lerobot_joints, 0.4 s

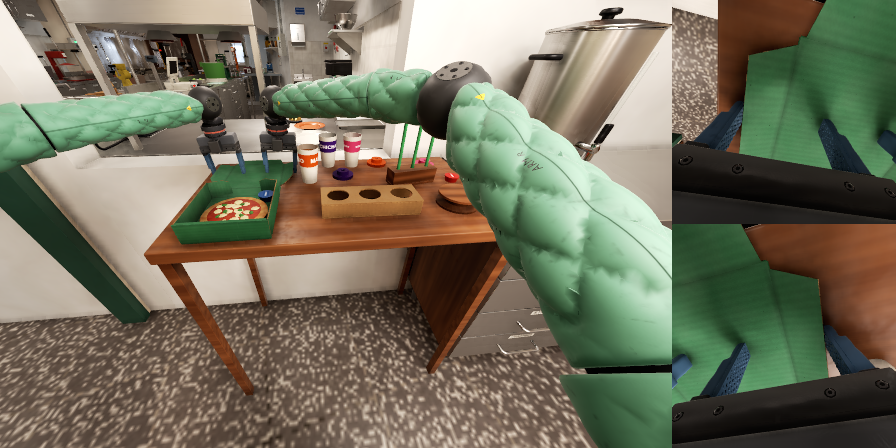R joints 109 -3 -110 59 -61 81 -132, 896 233 16, -1 5 -100, 15 -99 -5, 86. L joints 109 52 -105 86 -77 89 -140, 869 410 16, 0 -5 -100, 14 -99 5, 87. Torso joints 460. Base. Head 2 36. Camera 152 9 334, 80 3 -60, 4 -100 0
{"right_j1.pos": 109.4, "right_j2.pos": -3.0, "right_j3.pos": -110.1, "right_j4.pos": 58.5, "right_j5.pos": -60.7, "right_j6.pos": 80.6, "right_j7.pos": -132.4, "right_grip.pos": 78, "left_j1.pos": 109.1, "left_j2.pos": 52.2, "left_j3.pos": -105.0, "left_j4.pos": 85.6, "left_j5.pos": -76.7, "left_j6.pos": 89.1, "left_j7.pos": -139.9, "left_grip.pos": 79, "t1.pos": 459.8, "forward.pos": 0.0, "left.pos": 0.0, "turn_left.pos": 0.0, "pan.pos": 2.4, "tilt.pos": 36.0}

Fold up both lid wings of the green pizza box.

{"right_j1.pos": 109.7, "right_j2.pos": -3.0, "right_j3.pos": -109.0, "right_j4.pos": 57.9, "right_j5.pos": -60.0, "right_j6.pos": 80.9, "right_j7.pos": -132.6, "right_grip.pos": 51, "left_j1.pos": 109.5, "left_j2.pos": 52.0, "left_j3.pos": -104.2, "left_j4.pos": 85.3, "left_j5.pos": -75.9, "left_j6.pos": 89.5, "left_j7.pos": -139.3, "left_grip.pos": 51, "t1.pos": 459.7, "forward.pos": 0.0, "left.pos": 0.0, "turn_left.pos": 0.0, "pan.pos": 2.4, "tilt.pos": 36.0}
